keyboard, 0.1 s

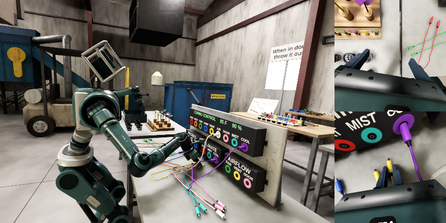R 214 451 891, 57 80 17, 27 1 -96, 14. L -199 246 1446, 37 93 4, 10 0 -99, 110. Base. Camera 469, 1 16 99, 100 -5 0

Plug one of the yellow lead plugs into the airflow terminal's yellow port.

R> a1 r5 s1 x13
